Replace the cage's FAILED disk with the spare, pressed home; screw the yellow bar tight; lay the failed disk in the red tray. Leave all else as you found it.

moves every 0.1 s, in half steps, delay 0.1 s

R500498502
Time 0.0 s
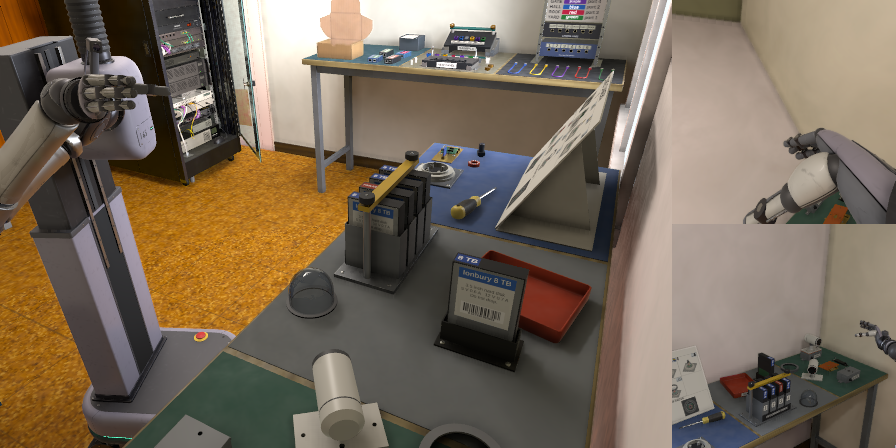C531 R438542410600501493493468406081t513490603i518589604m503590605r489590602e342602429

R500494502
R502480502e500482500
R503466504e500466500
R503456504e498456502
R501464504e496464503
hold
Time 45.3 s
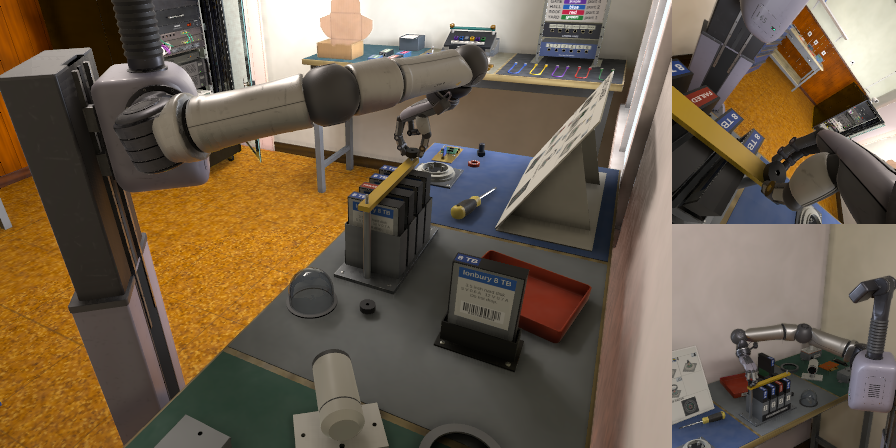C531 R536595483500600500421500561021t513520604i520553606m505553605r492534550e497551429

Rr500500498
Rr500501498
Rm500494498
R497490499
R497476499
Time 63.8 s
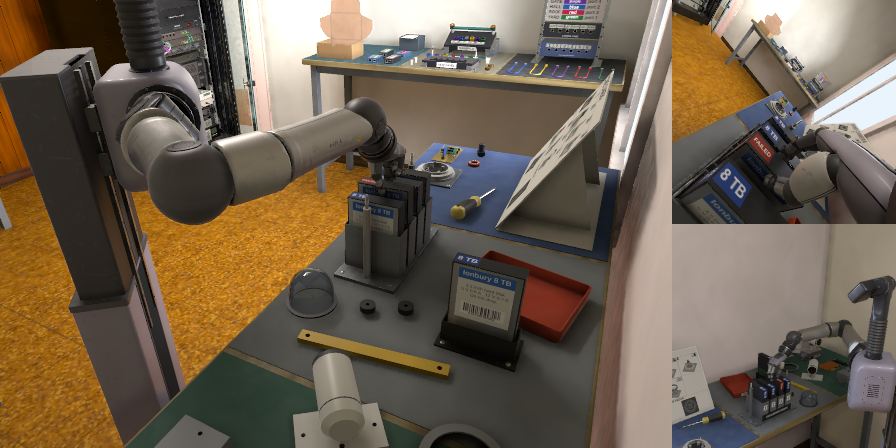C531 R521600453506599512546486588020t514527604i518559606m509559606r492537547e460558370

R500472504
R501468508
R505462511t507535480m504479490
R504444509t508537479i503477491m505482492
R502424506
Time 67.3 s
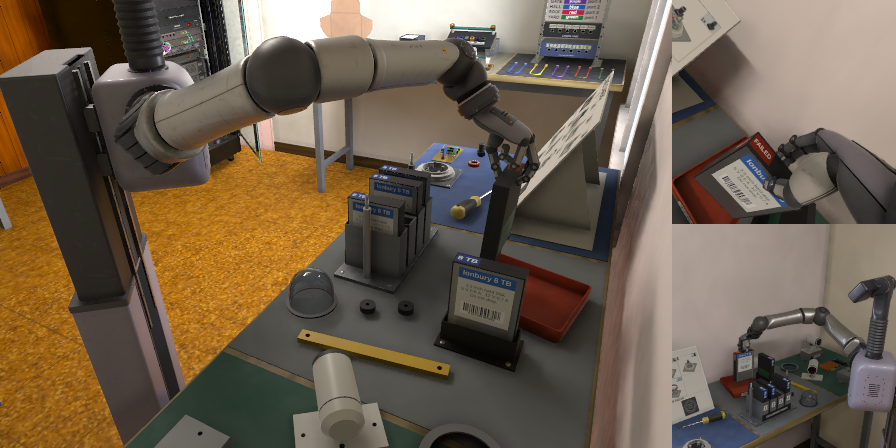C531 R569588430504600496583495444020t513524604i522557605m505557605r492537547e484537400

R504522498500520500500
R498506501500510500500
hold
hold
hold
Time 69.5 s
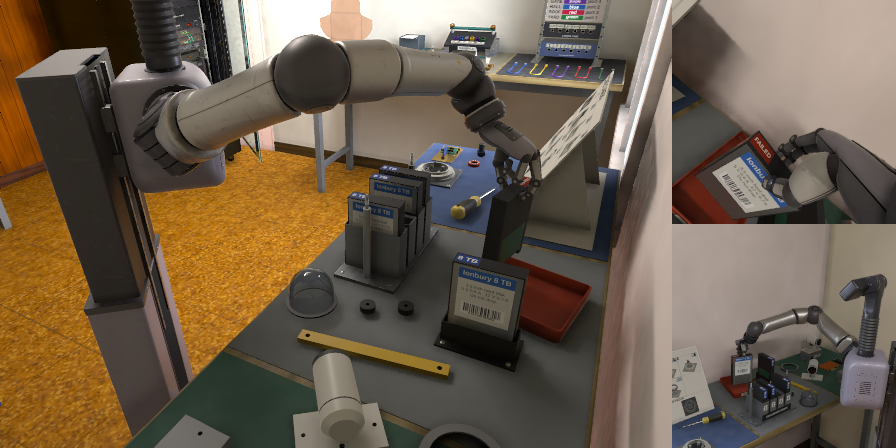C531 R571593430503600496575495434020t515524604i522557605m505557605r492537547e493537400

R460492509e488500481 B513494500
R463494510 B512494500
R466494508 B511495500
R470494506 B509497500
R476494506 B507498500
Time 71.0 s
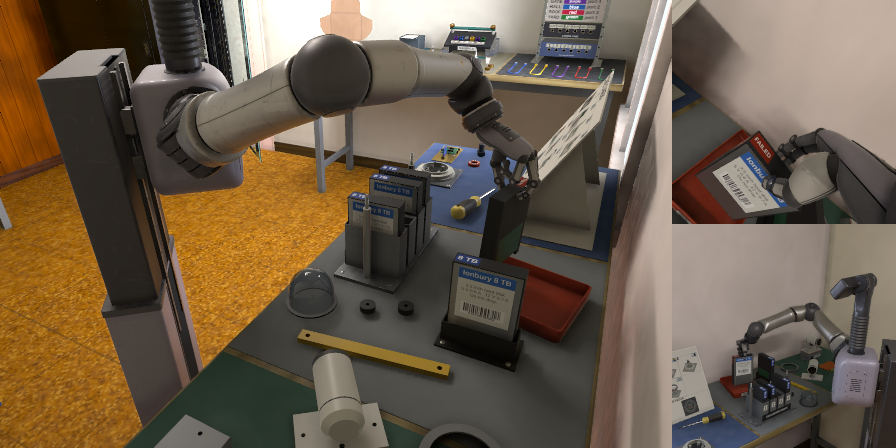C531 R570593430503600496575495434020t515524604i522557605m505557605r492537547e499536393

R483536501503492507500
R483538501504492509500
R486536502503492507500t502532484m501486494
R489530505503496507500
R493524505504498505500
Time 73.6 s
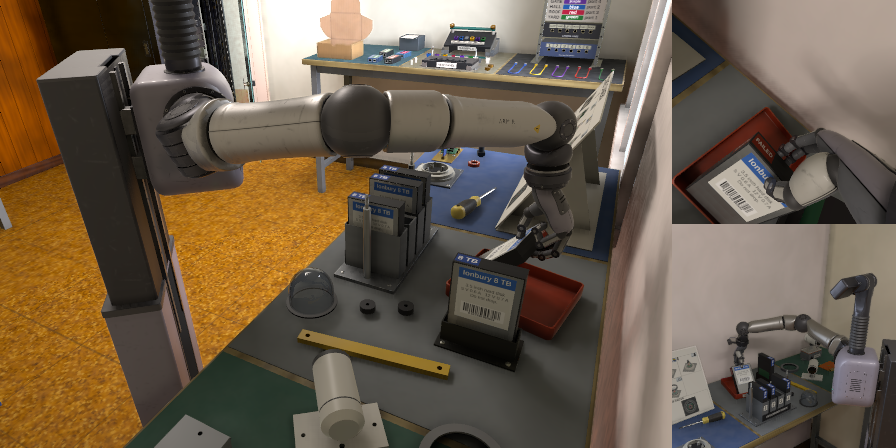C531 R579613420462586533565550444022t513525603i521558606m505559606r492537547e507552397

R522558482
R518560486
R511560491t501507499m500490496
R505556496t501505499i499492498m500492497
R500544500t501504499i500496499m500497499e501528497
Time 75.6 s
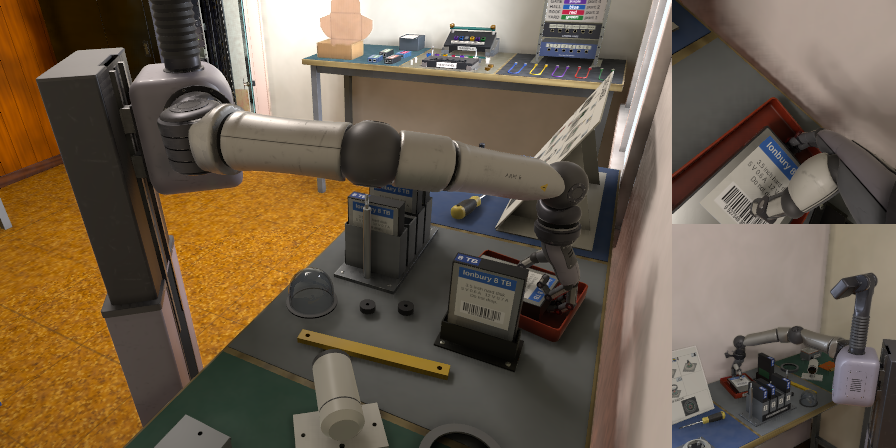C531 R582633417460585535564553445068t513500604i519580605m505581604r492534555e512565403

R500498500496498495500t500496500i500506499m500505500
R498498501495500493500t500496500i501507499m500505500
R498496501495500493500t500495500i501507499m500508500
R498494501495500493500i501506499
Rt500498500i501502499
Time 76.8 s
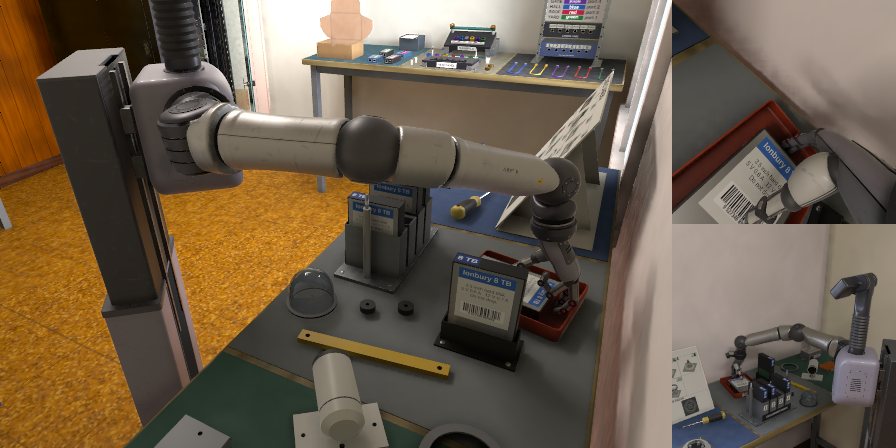C531 R583632416465588531567547443081t513492604i520586605m505588605r492534555e510562400

R500498500m500499500
hold
Rm500499500
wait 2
R498482501
R498462501
R496438502497492497500
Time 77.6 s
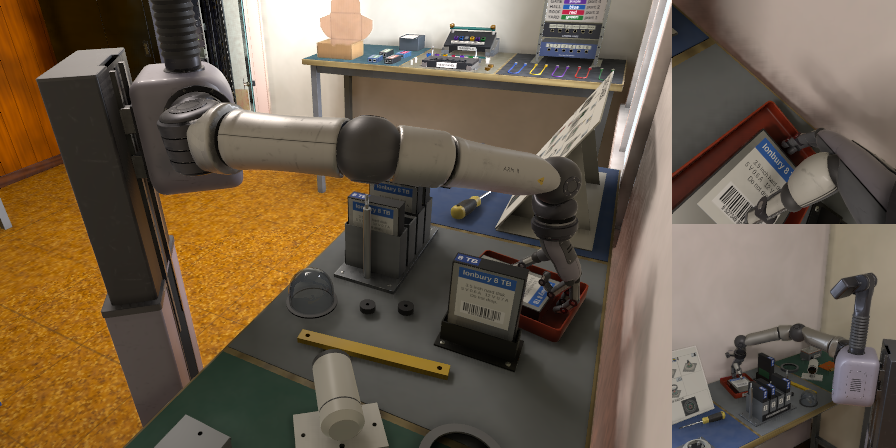C531 R583631416465588531567547443081t513492604i520586605m505587605r492534555e510562400

R491422500495478493500
R478414490491448484500
R463412481488422477500t500505500i500495500m500496500e442456416
R445412469488404468500t500513500i500487500m500488500
R434412463491398465500i500488500
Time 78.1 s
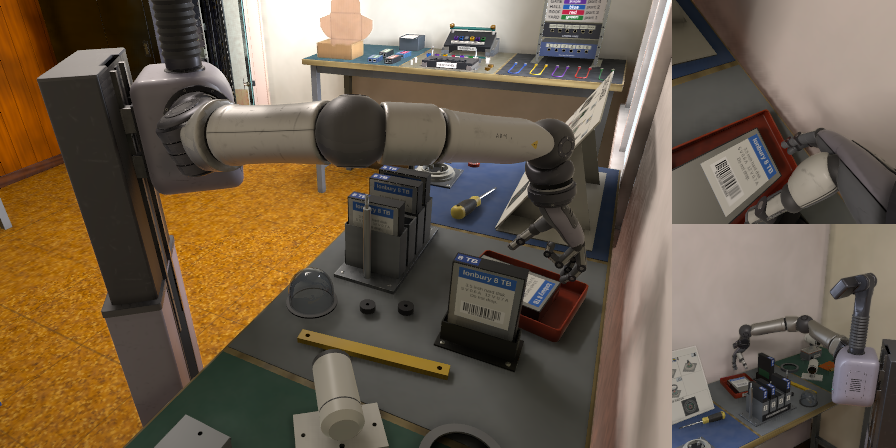C531 R580615414466593514586537465076t513495605i520583605m505585605r492534555e505553392

R430416459497396462500t500511500i500489500m500488500
R426424456504394463500t500512500i500488500m500488500
R427438451508394464500t500507500i500495500m500489500
R426452445513394466500t500505500i500495500m500495500
R430470443519396468500t500501500i500499500
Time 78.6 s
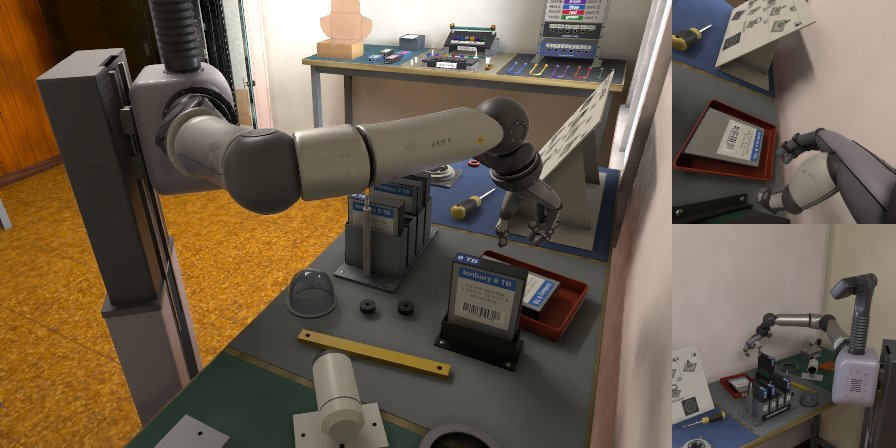C531 R566599403491600497592510538042t513512605i520566605m505566606r492534555e482555369

R437484445523400473500t500505499i500496499m500499499r500500499
R453498457523416477500t500502500i500498500m500498500r500500501
R473506473520434485500t500502500i500498500m500497500r500499500
R488508488511460491500t500506500i500496500m500495500r500500499
Rt500500501i500501500m500499500r500499500
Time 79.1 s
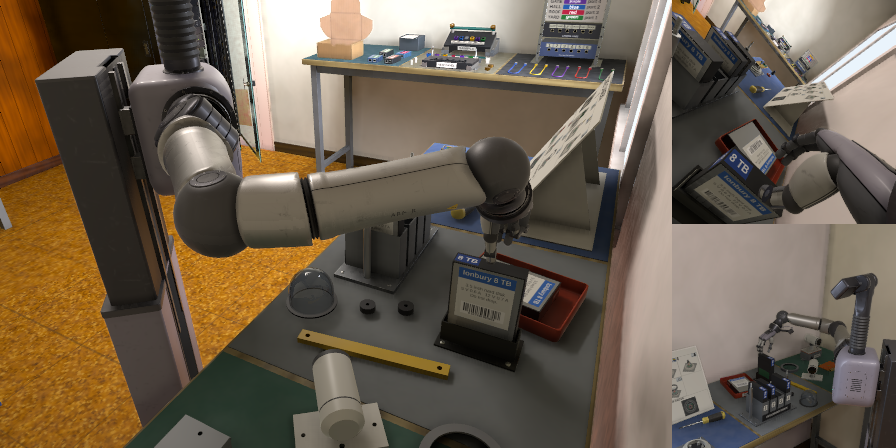C531 R555597394506599511551487585036t513515604i520563605m505563605r492534555e469564362

Rt500499500i500501500m500501500r500500501
R498500501r500500501
hold
hold
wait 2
R503498501 B499501500
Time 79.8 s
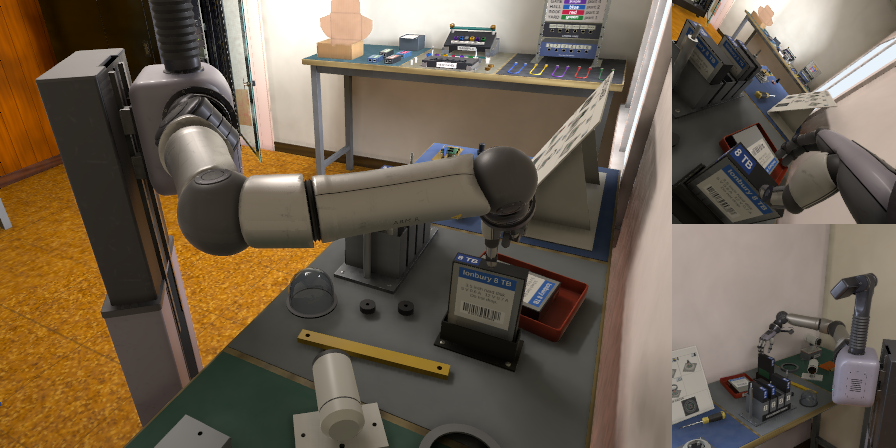C531 R555598393507599513547486587036t513515604i520563605m505563605r492534556e470563362

R507498501 B497502500
R513498499 B494502500
R517498499 B491503500
R524498494 B489505500
R528498494 B488506500
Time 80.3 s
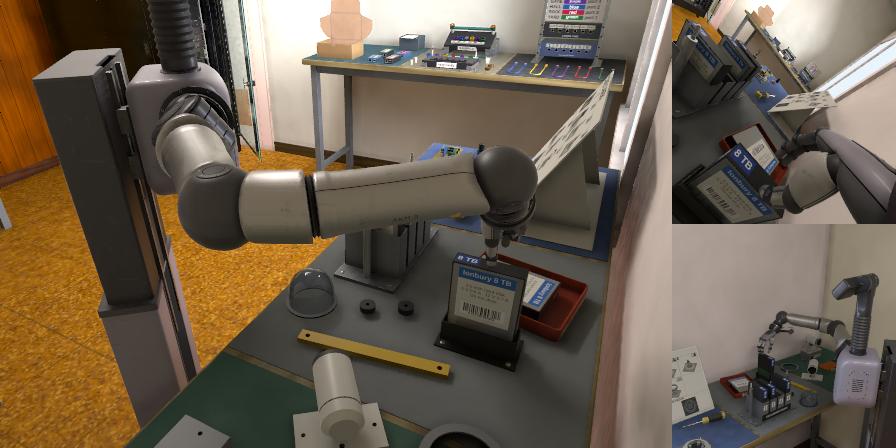C531 R555598393507599513547486587036t513515604i520563605m505563605r492534556e470562364

R533498496 B487506500
R535498496 B486506500
R536500493 B486506500
R536498493 B487506500
R534498494 B487506500
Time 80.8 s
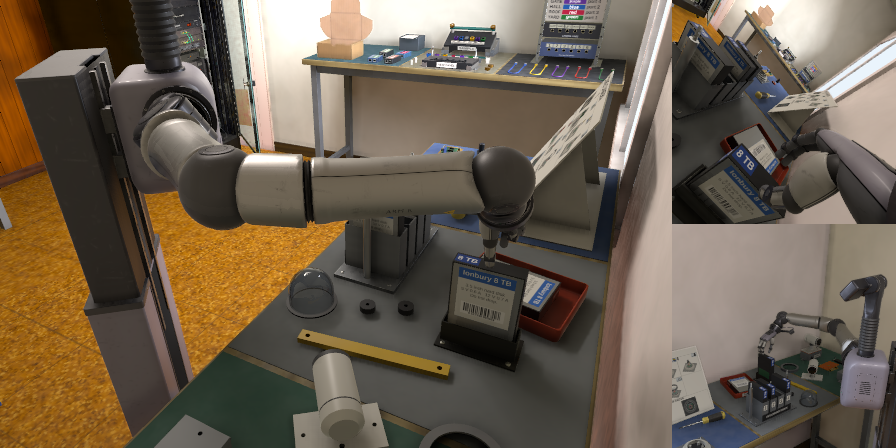C531 R555598393507599513547486587036t513515604i520563605m505563605r492534556e469559369

R533498496 B488505500
R529498496 B489504500
R523498497 B492504500
R518500497 B494503500
R513498501 B496502500
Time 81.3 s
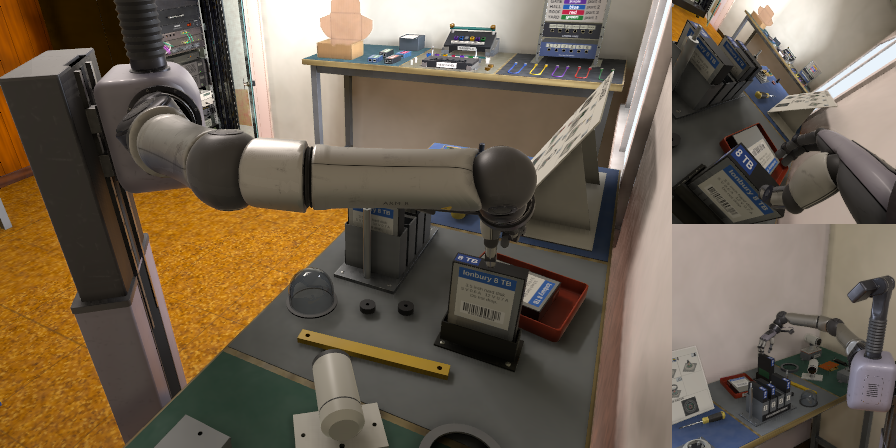C531 R555598393507599513547486587036t513515604i520563605m505563605r492534556e470557375

hold
hold
hold
hold
hold
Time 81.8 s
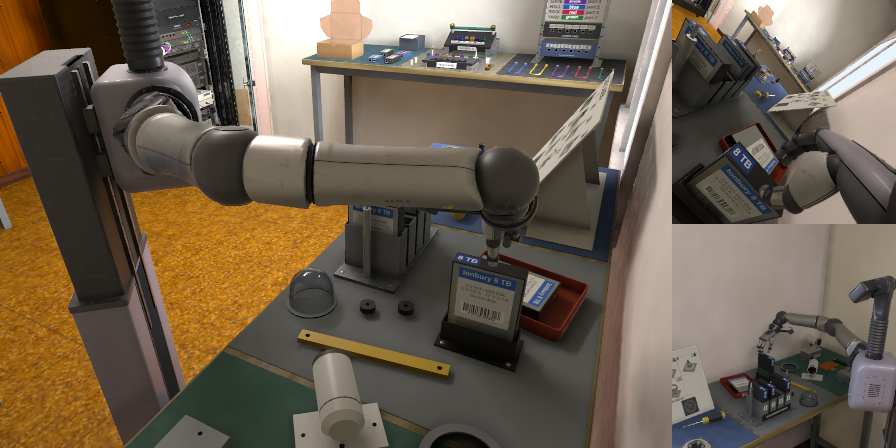C531 R556598393507599513547486587036t513515604i520563605m505563605r492534556e471556377

R494506502
R492516501
R489528500
R489532500
R492530501498498501500
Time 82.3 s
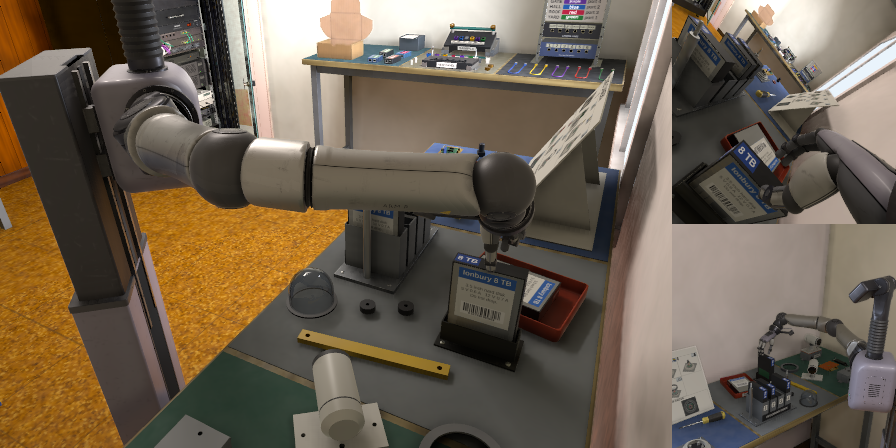C531 R555600393507599513547486587036t513515604i520563605m505563605r492534556e470557376

R494524502
hold
R498506501500500500500
R498500501
Rt500505500i500496500m500496500
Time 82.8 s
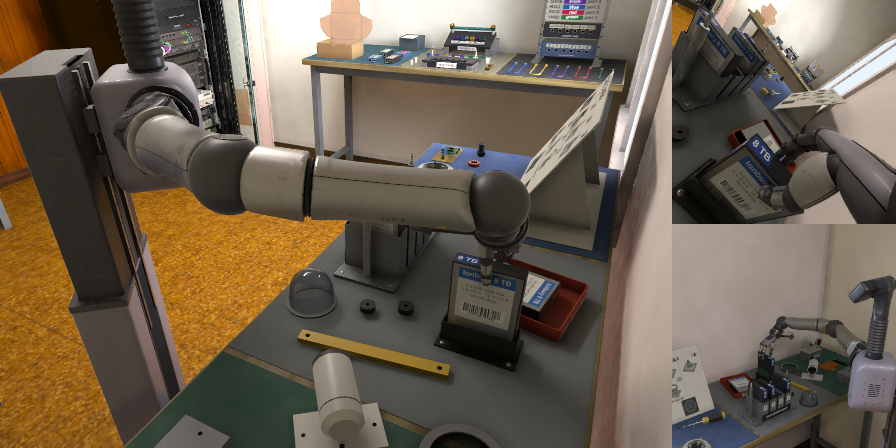C531 R554605393506599512546486588036t513515604i520563605m505563605r492534556e470558376

Ri500495500m500495500
Rt500505500m500495500
Rt500505500i500495500m500495500
Ri500495500m500495500
Rt500502500i500495500m500495500
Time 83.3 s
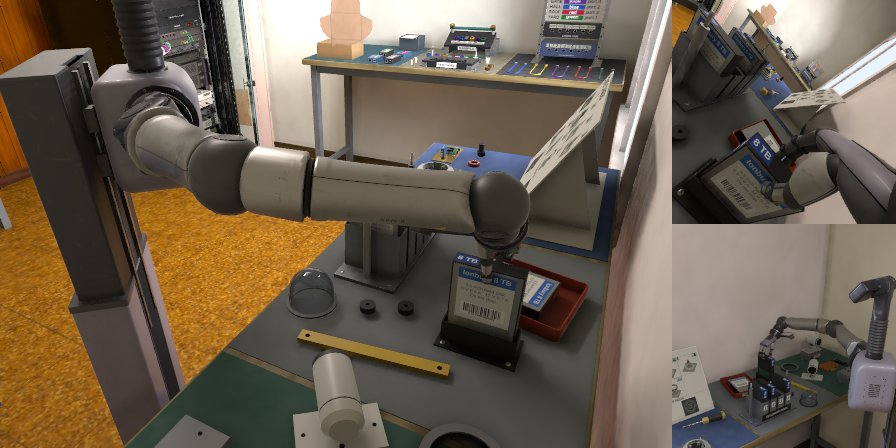C531 R554605393506599512546486587026t513520605i520558605m505558605r492534556e470558376

Rt500506499i500498500m500497499
Rt502520494i499492497m499492496r500500498
Rt503532487i498487495m499487493
Rt504534485i498484494m499484493r500500497
Rt504534485i498483494m499483493
Rt504533485r500500498
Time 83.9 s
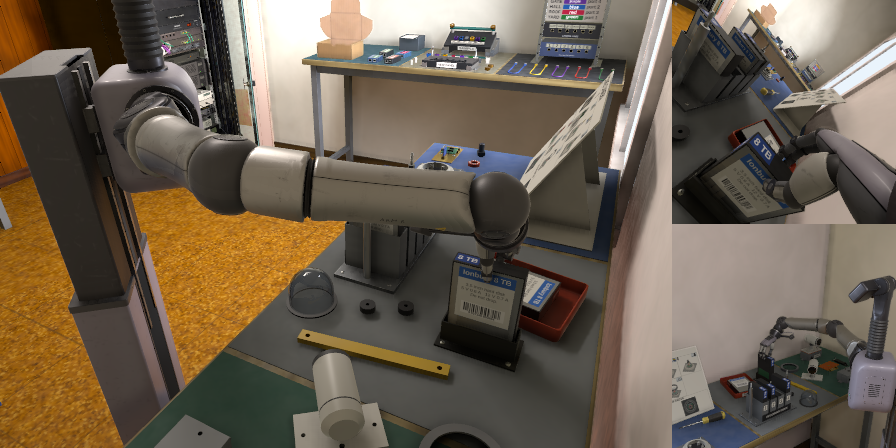C531 R554605393506599512546486587020t513523604i520556605m505556605r492534553e470558376

Ri497483494m500483492r500500498
Rr500500498
R499496503
R499488503r500500498
R499478503
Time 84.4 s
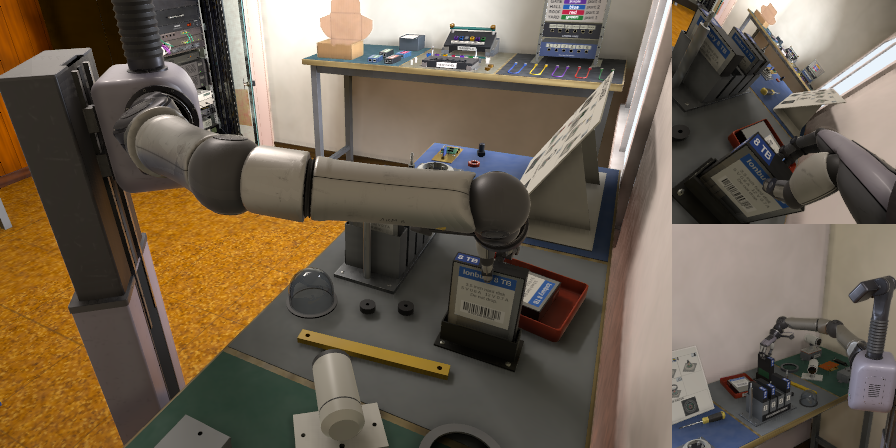C531 R554605393506599512546486588020t513523604i519556605m506555605r492534550e470558376

R497460503
R497444503r500501498
R497434503
R496434502
R496444502
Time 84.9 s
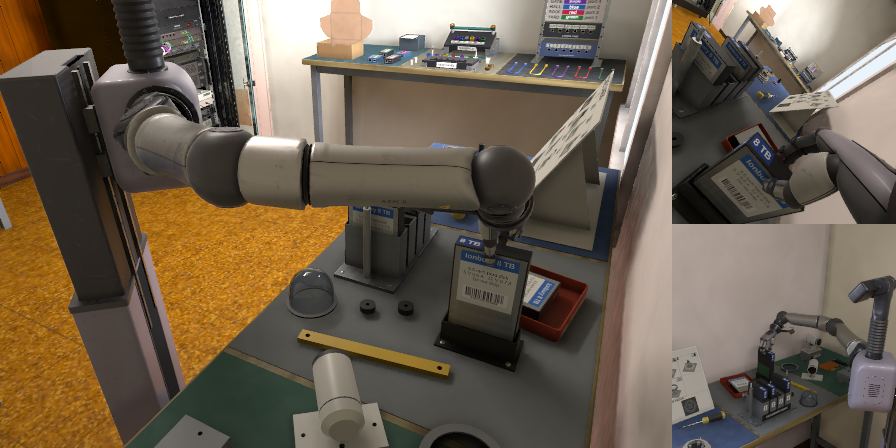C531 R554596393506599512546486588020t513523604i519555605m506555605r492535548e470556376

R496458502r500501499
R496472502
hold
hold
hold
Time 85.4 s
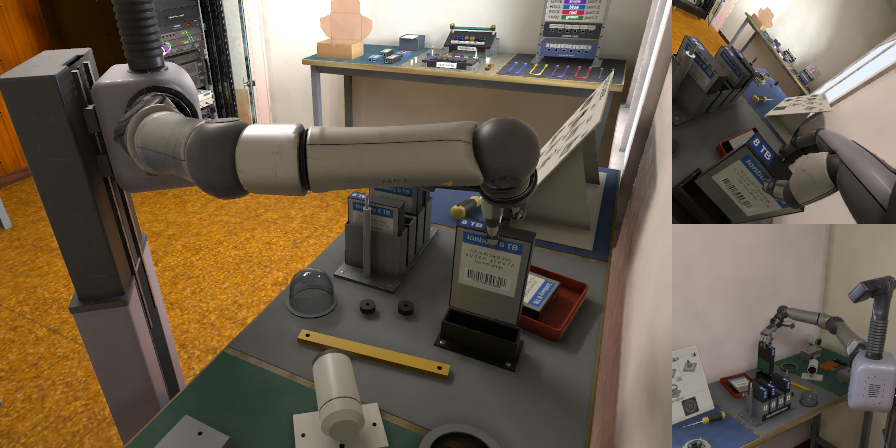C531 R554590393506599512547486587020t513523604i519555605m506555605r492536547e470554377

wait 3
R497494503
hold
hold
R497490512
R496486526
R496480545
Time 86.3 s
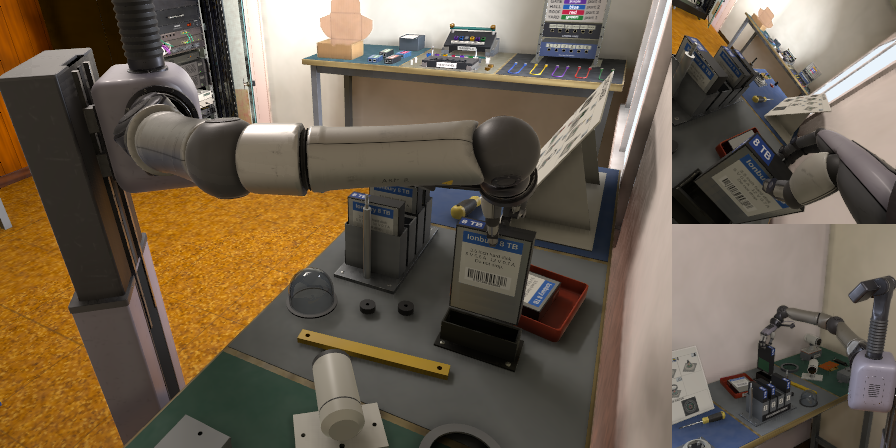C531 R554590393506599512546486587020t513523604i519555605m506555605r492536547e470554377

R493476564
R494470586499500503500
R493466604
R493464619
R490464627498498501500e511482515
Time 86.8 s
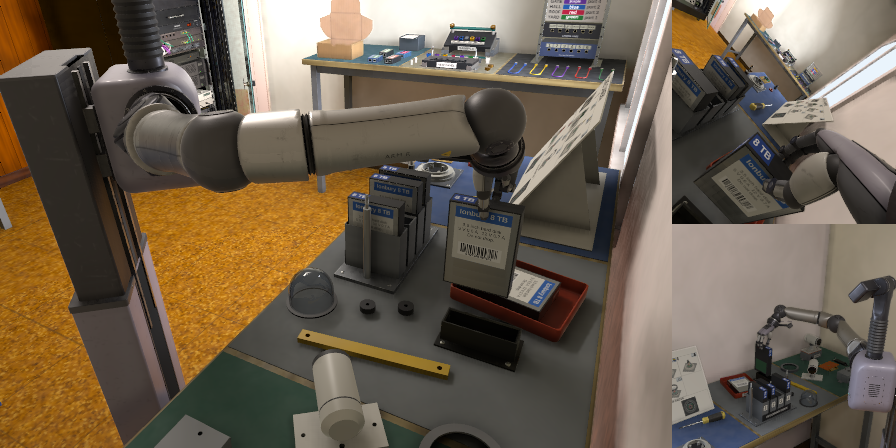C531 R554586407505599512547487588020t513523604i519555605m506555605r492536547e469551377

R487464630
R481466628
R466470617501498502500
R448478601
R428484581
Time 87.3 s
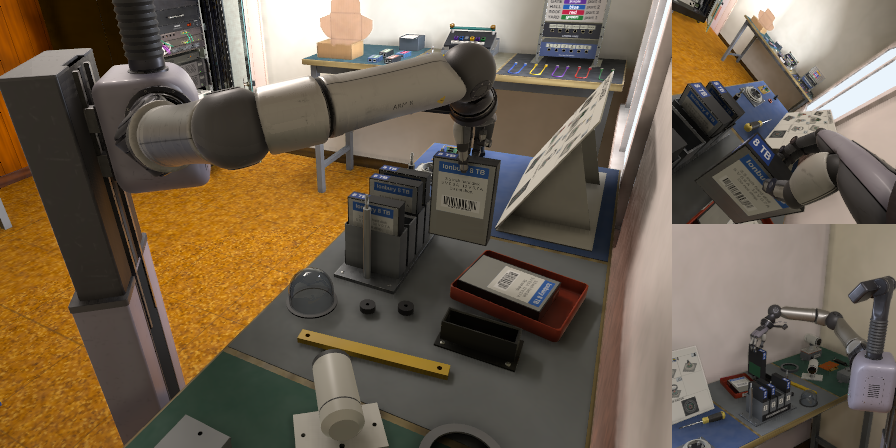C531 R551579434504599511546489588020t513523604i519555605m506555605r492536547e472546381

R414490563500500500500
R406494554
R404496550
R411496547
R422494542
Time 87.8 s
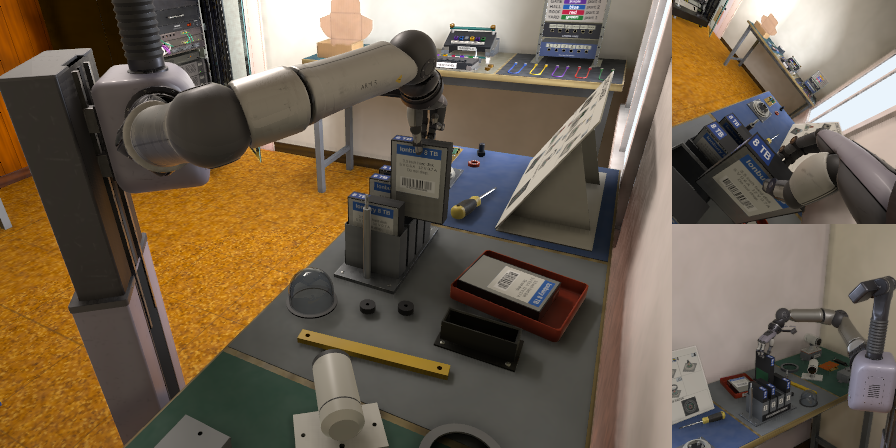C531 R534578448504599511546489588020t513523604i519555605m506555605r492536547e466545377

R440496533
R456496524
R475496513
hold
hold
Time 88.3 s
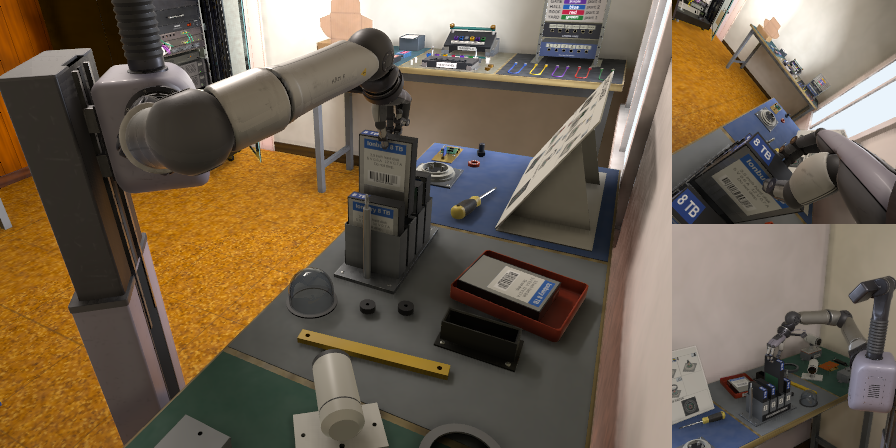C531 R522578454504599511546489588020t513523604i519555605m506555605r492536547e462545374

hold
hold
hold
R498498501
R498504501499498503500
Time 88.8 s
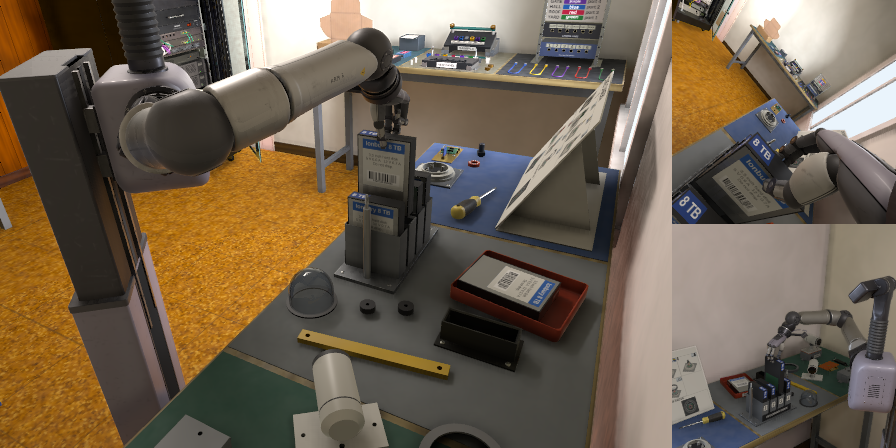C531 R522578455504599511546489588020t513523604i519555605m506555605r492536547e462545374

R498508501
R498510501
R498510501
R498510501
R496510502
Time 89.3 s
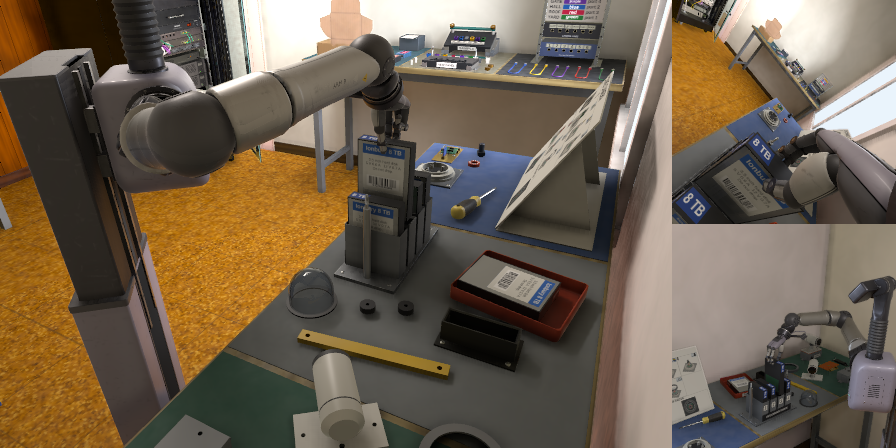C531 R522580454502599510545490589020t513523604i519555605m506555605r492536547e462546374

R497510503
R499508503
hold
hold
R496496502
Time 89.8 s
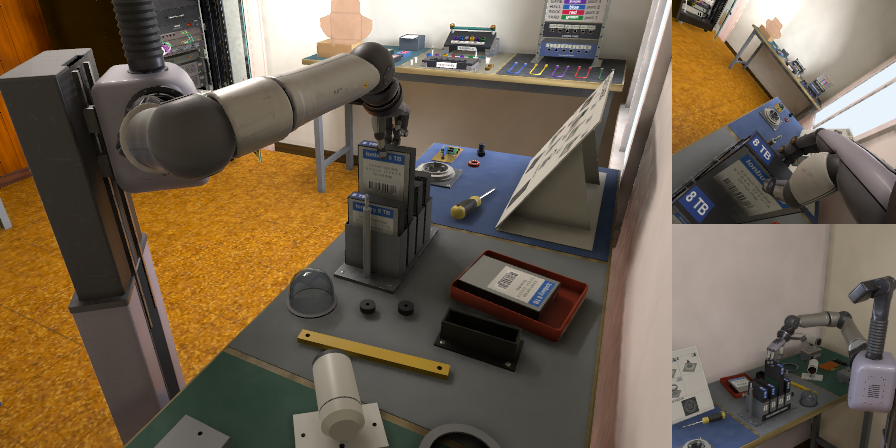C531 R522583454502599510545490589020t513523604i519555605m506555605r492536547e462546374

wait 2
R498510501t503536481i498482493m499482491r500501500
R498526501499500498500t504539479i498480492m499481490
R496548502m498480490
R497560503497500497500e504524494
R497568503t503540478i496481493m494480490e504522494
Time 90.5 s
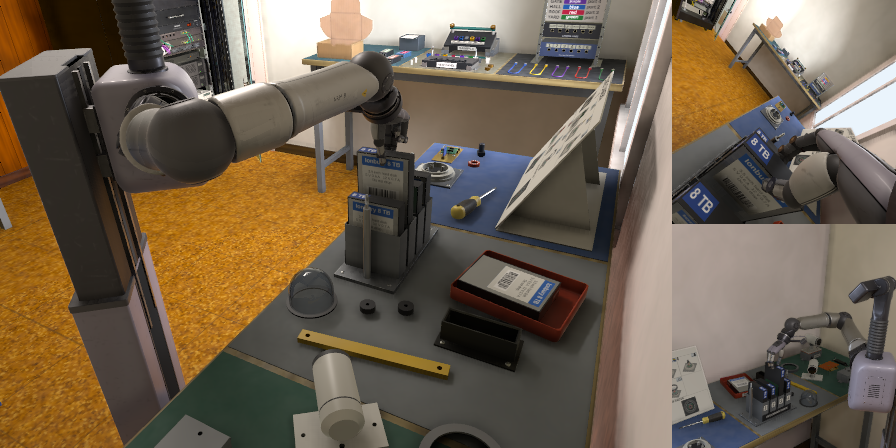C531 R522587454503599510545489589020t514522604i521555605m510555605r492537547e462548373

R497568503
R498558501
R498546501
R496534502
R496524502
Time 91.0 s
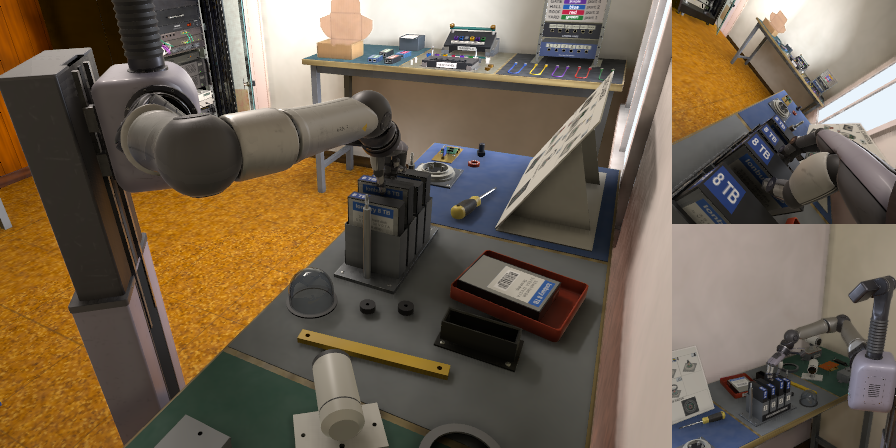C531 R522601454504600509545490589020t514523604i520555605m509555605r492537547e463551373

R496518502
R496518502
R496522502
R496528502
hold
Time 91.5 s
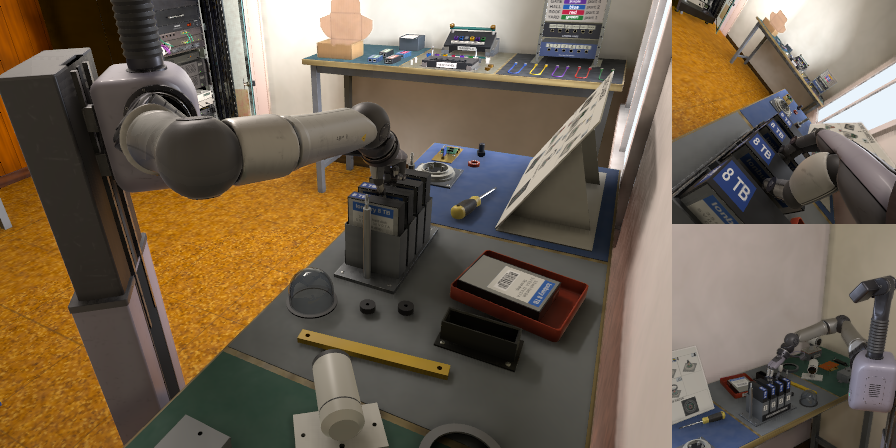C531 R522604454505599510545489589019t513523604i520555605m508555605r492537547e464552373

Rt505539479i498480492m496481491
hold
hold
hold
R494518502
R494510502497498503500
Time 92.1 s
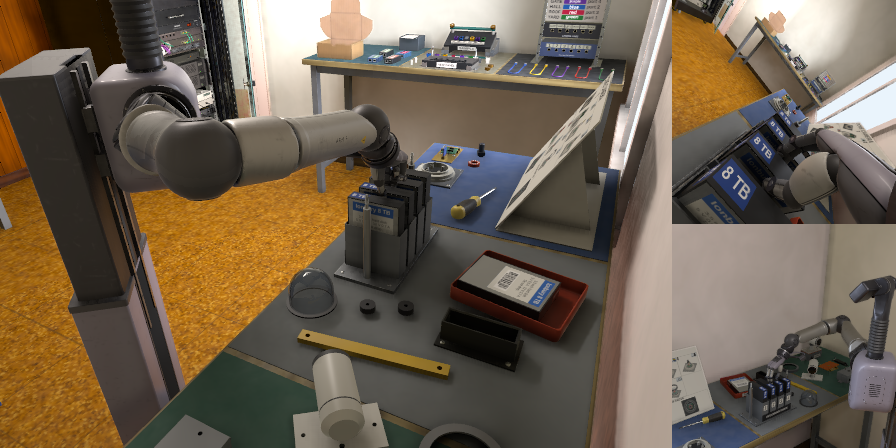C531 R522604454506599510545488588019t514523604i522555605m509555605r492537547e464552373

R494502502
R494498502t503531487i496485495m496484493
R493496503t500511497i498495499m498495498
Rt500499500i500501500m500501500
Rt500498500i501502500m501502500
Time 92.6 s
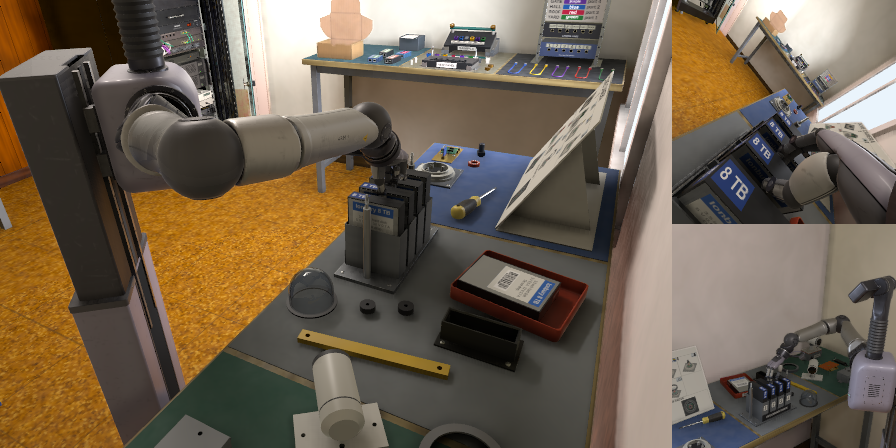C531 R522604454505599509545489589021t514522604i521556606m509555605r492537547e464552373

Rt500497500i501503500m501503500
Rt500496499i501503499m501504499
Rt499496500i499503500m499505500r500499504
Ri499501500m498505500r500497505
Rt499497501i498500500m498506500r500498505
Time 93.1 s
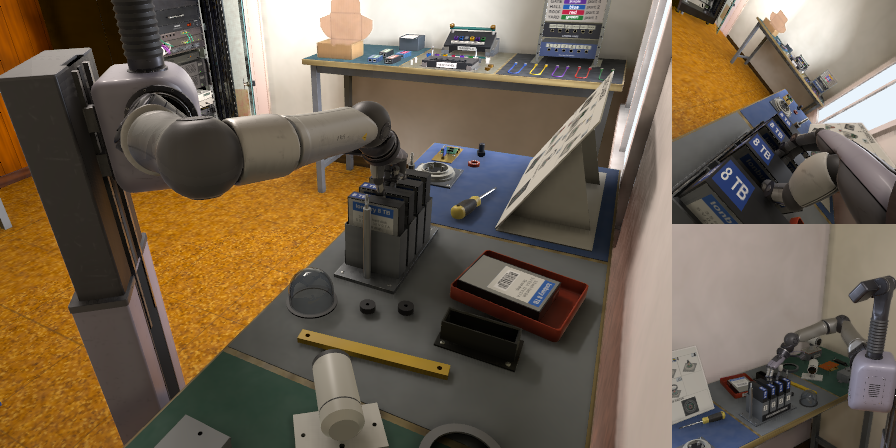C531 R522604454505599509545489589026t513520604i522561605m508557605r492536549e464552373

Rt499497501m497506500r500499505
R500500500i499499500
R500486500m497505501r500500503
R501470497t500493500i500504500m497509501
R504452483498498501500t500492500i500504500m499505501
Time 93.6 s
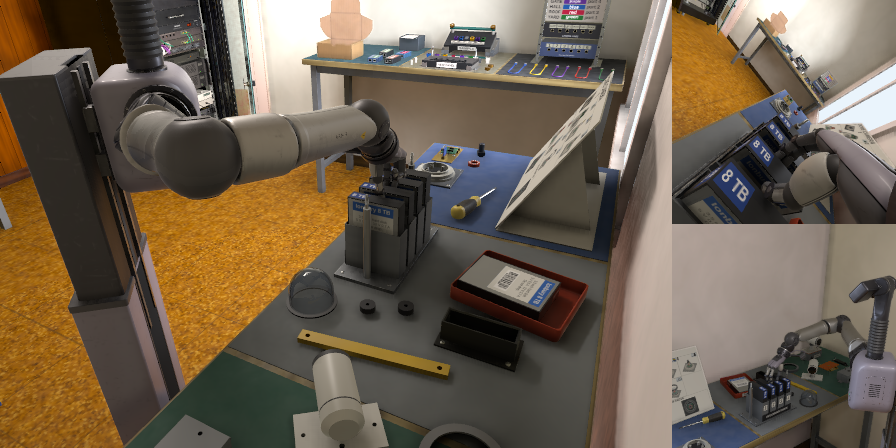C531 R521602454504599509545490589031t512518605i520560605m504563605r492534555e463552373

R505442461496498502500t501497500m501500500
R505456421496496502500m502497500
R503478387494494502500t500502500
R496506366494494502500
R485528360494494502500t500501500
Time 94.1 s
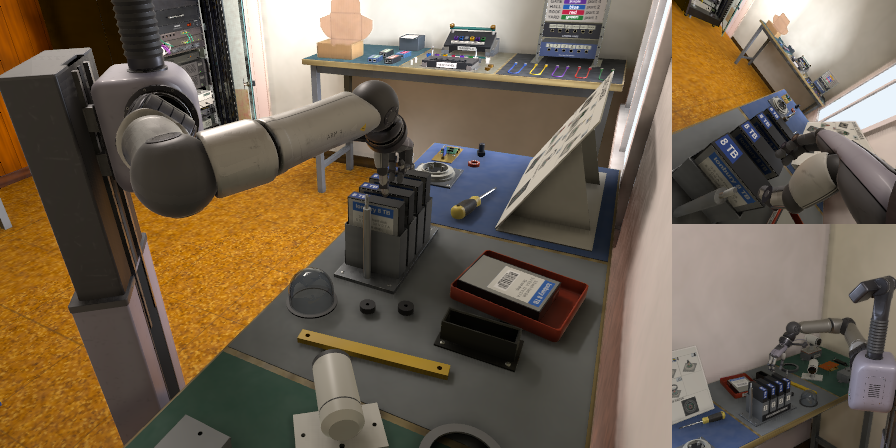C531 R522594440503600507543492590037t513514605i520564605m505564605r492534555e457555369

R476548364494494502500
R472560370494494502500
R468574376494494502500
R468582381494494502500
R469592387494494502500
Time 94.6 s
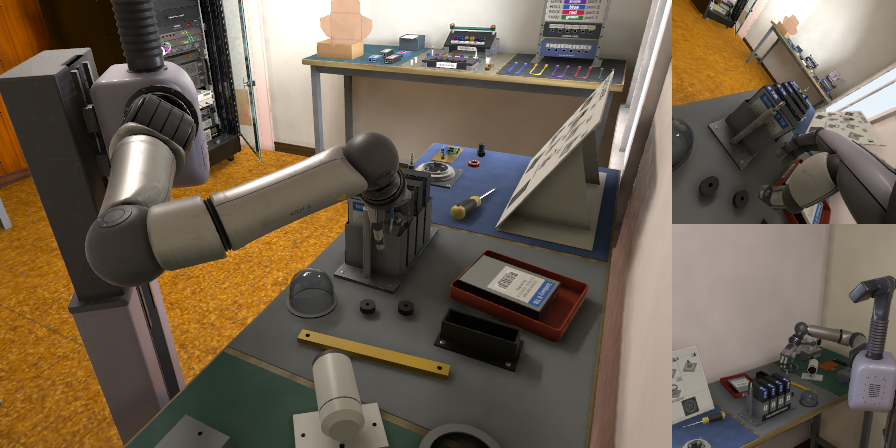C531 R517605411502600504539495592036t513515605i520564605m505564605r492534555e443574364

R469596394494496502500
R473600407494496502500
R478598424494496502500
R487582449494496502500
R494562470
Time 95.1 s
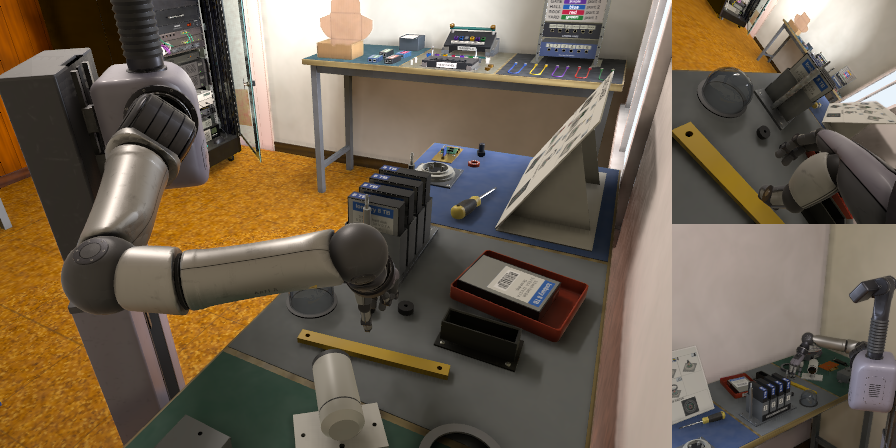C531 R512626390500600502535498593036t513515605i520564605m505564605r492534555e433584364

R496536486
hold
hold
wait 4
R503500503
hold
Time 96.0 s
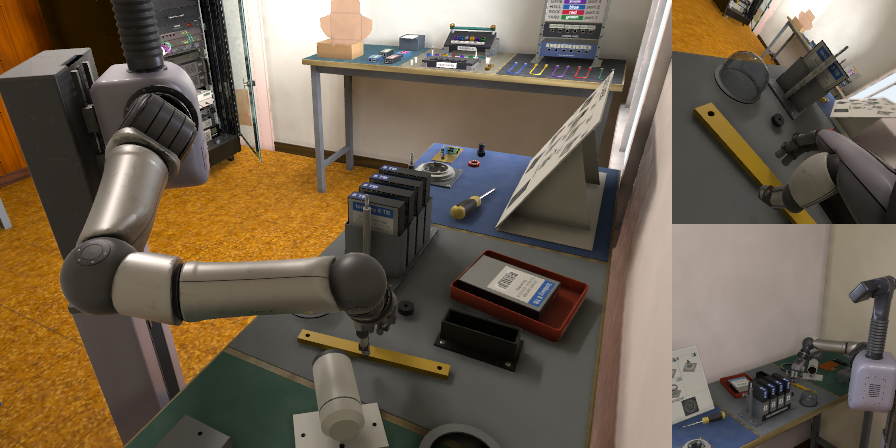C531 R511633387500600500535500594036t513515605i520564605m505564605r492534555e432585365

hold
hold
hold
R499512503
R499526503
R499534503
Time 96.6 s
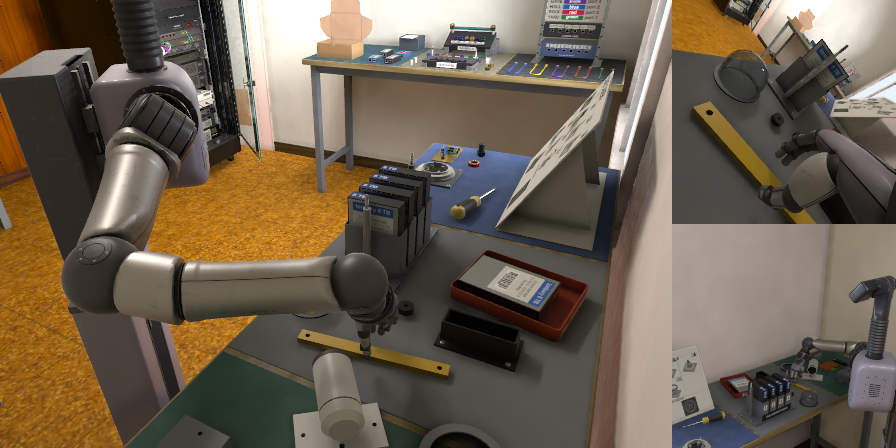C531 R511633388500600500535500594036t513515605i520564605m505564605r492534555e433584365

R499530503t500505500i500496500m500496500
R499520503i500495500m500495500
Rt500505500i500495500m500495500
Rt500505500i500495500m500495500
Rt500505500i500495500m500495500
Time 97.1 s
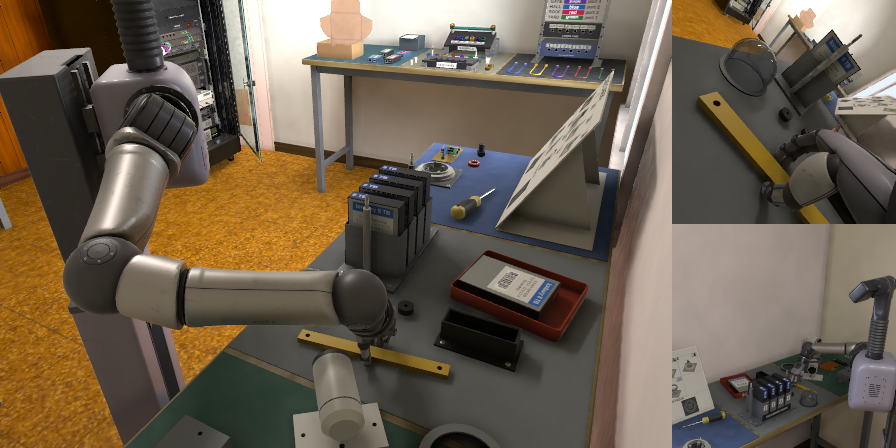C531 R511639388500600500535500594028t513519605i520559605m505559605r492534555e433584365

Rt500505500i500495500m500495500
R501500502500498500500t500506500i500495500m500495500
Rt500506500i500495500m500495500
Rt500504499i500499500m500499500
Rt500509497i499497498m500497498r500500499
